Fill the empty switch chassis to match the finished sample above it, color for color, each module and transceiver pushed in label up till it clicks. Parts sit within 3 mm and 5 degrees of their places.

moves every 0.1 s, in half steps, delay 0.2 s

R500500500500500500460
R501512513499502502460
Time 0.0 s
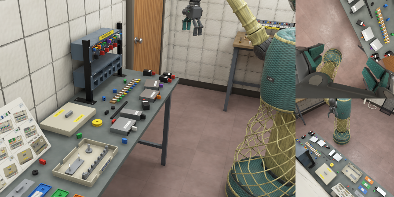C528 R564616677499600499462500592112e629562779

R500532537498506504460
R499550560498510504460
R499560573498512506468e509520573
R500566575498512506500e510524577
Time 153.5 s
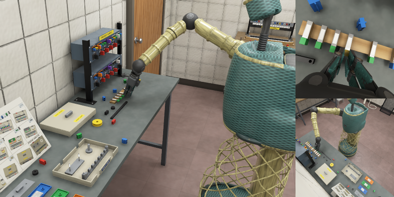C528 R470739720468594513537500593013e575622767

R498472499
R496446498e514476503
R489426491e513470499
R480424485e505470489
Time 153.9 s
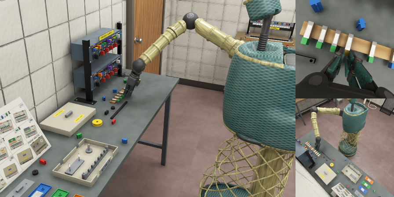C528 R470737720468594513536500593013e576621767

R462432476e490478477
R451442467e479484468
R445450465500498500500e470492462
R443450464e469492459
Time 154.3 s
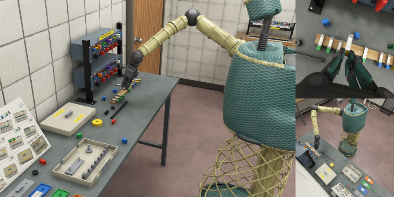C528 R465721717468594512536500593013e577615765

R441450465500498500500e465500458
R438452466e464502455
R437460474e465506458
R440468484e471510465
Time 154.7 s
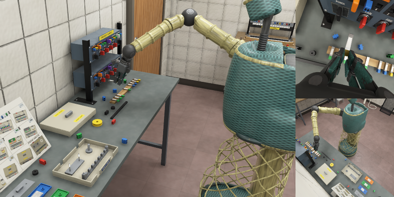C528 R453710709468594512535500594013e570614756

R453480494
R464488498
R478494502
R487498501
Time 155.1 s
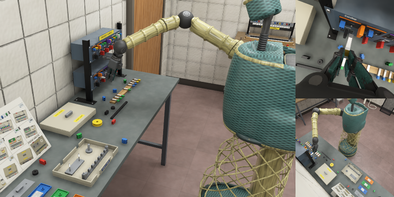C528 R441703705469594512535500594013e563616748

R495498502
hold
hold
R500500500
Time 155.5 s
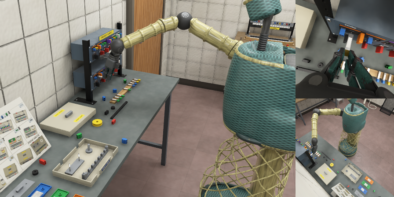C528 R437702706468594512535500594013e561617746

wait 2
R495500502
R488500504
R485502505
R485502505
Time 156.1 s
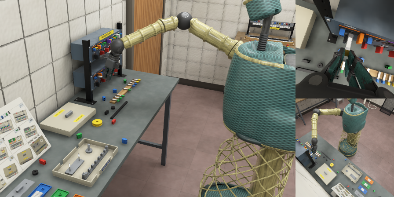C528 R437702706468594512535500594013e561617746

R483500506
R480498507500502500500
R485500505
hold
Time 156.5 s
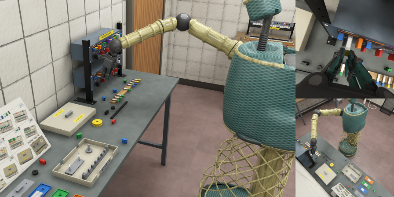C528 R434703707468594512535500594013e559619744

hold
hold
R500500500500500500510
R500500500500500500506
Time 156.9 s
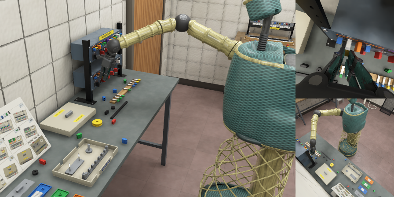C528 R431703708468594512536500593013e558620743

hold
R502498501
R503498499e502504505
R510500496
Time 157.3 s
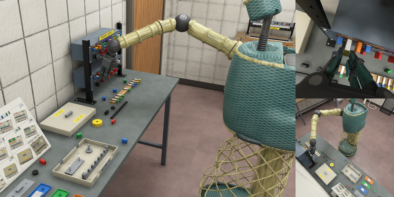C528 R431703708468594512535500594019e558620743

R518504492
R523504490499498502500
R523504490
R516502493
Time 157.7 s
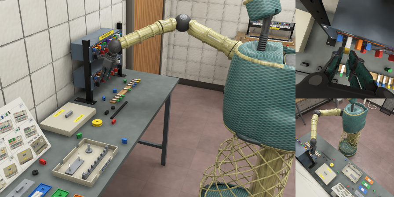C528 R433703708468594512536500593019e559620745

hold
R500500500
R500500500500500500481
hold
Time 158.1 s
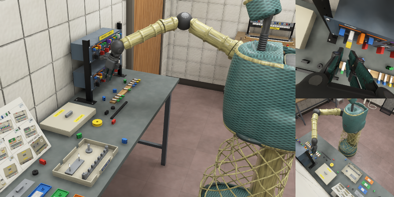C528 R436704706467594511535501594019e561618746

hold
hold
hold
R493500501
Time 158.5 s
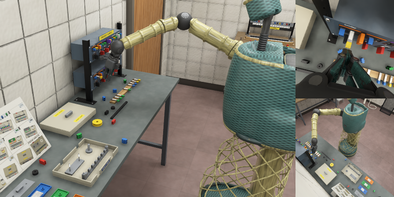C528 R436704706467594511535501594000e561618746

R484500507
R472500510e487518490
R465500512e482524486
R466502510e483522484
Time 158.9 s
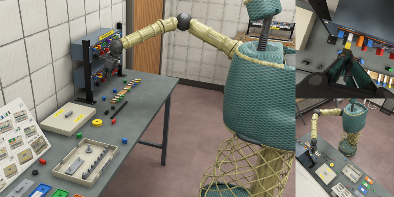C528 R434703707467594511535501594000e561618746

R470498510e484518485
R475498509
R469500511
R469500511
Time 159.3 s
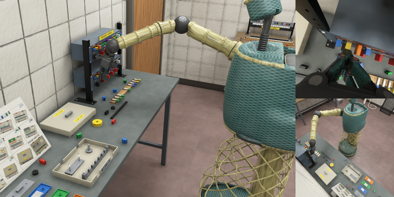C528 R429704709469594511535501594000e557623743

hold
hold
R487500506
R507502499
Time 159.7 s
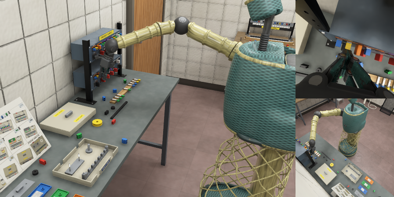C528 R429703709471595511535500594000e556624741

R534508486e524474525
R562516475502500501519e527474528
R570528470e524478525
R565544468e516488519
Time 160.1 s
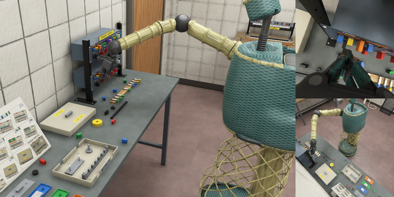C528 R433705707467594511535501594000e559621744

R560560470e511496515
R557560471e507498509
R560556468e506500507
R560552470e502502505
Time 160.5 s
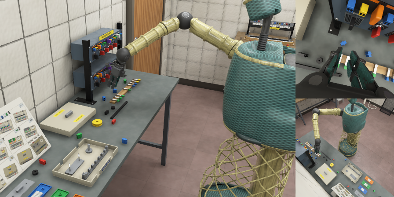C528 R447716701467594512535500594025e563617749

R548548476499502497500
R538538481
R525524486
R514512493
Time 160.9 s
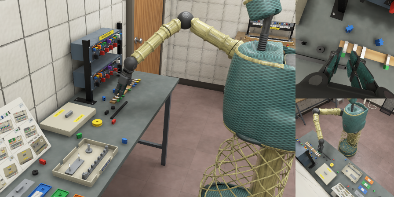C528 R459726695468594512536500593025e564617750

hold
R501502498
hold
hold
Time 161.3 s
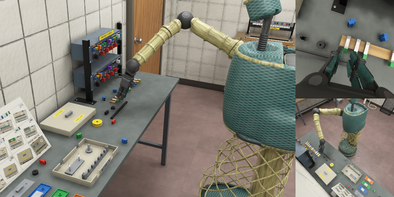C528 R461729693468594512536500593025e564617750

R496520500
R490540503501502503500e485526494
R491542501
R496530498500500500500
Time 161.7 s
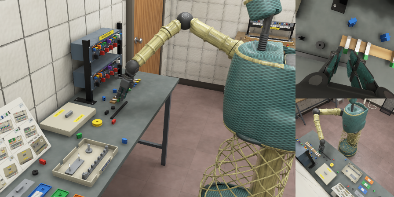C528 R461732693468594512536500593025e563618749

R501516498
R502508501
R500504500
R500504500
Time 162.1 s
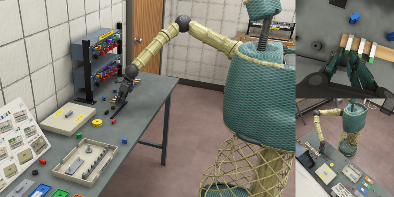C528 R460738693468594513536500593025e561622748

hold
hold
hold
R500500500500500500475
hold
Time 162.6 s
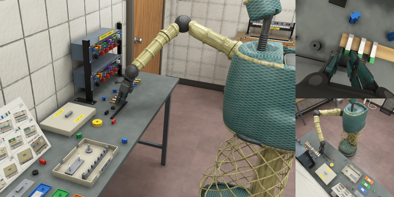C528 R460739694468594512536500593025e560622748

hold
hold
R500484500
R500458500e512480507
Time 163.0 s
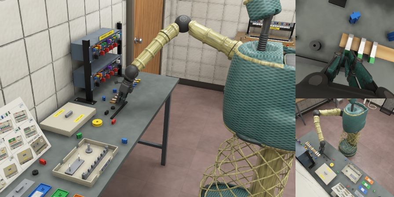C528 R460739694468594512536500593013e560622748

R498434506e519472512
R495426517e524468516
R492428531e525472519
R485436548e527480524
